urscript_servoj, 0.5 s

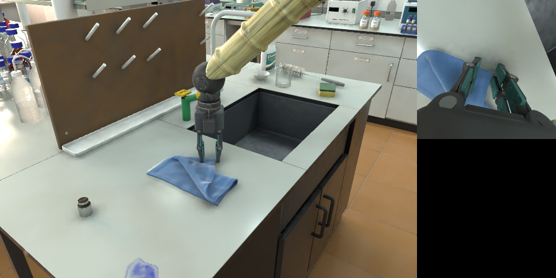R joints 130 14 -22 83 12 -46 65, 794 -560 822, 1 -1 -100, -99 15 -1, 33. Torso joints 519. Camera 898 276 1328, -11 -87 -48, -99 13 -2
servoj([2.2627, 0.2446, -0.3916, 1.4533, 0.2106, -0.7958, 1.1421])
rq_move(181)
set_torso([0.519])

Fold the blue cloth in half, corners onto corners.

servoj([2.2439, 0.2486, -0.3871, 1.4225, 0.2127, -0.8087, 1.1450])
rq_move(225)
